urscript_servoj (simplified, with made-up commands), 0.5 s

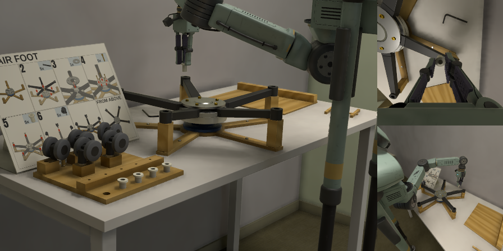R joints -41 111 85 87 70 96 -123, 769 -50 189, 0 0 -100, 97 -25 0, 22. Torso joints 601. Base. Camera -558 1474 513, 63 -73 -26, -75 -66 3
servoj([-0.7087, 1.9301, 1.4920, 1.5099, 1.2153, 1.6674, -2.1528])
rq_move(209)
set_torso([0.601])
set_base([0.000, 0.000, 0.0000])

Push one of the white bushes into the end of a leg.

servoj([-0.5224, 1.8949, 1.5678, 1.3312, 1.2638, 1.6415, -2.1410])
rq_move(255)
set_base([0.000, 0.000, 0.0004])
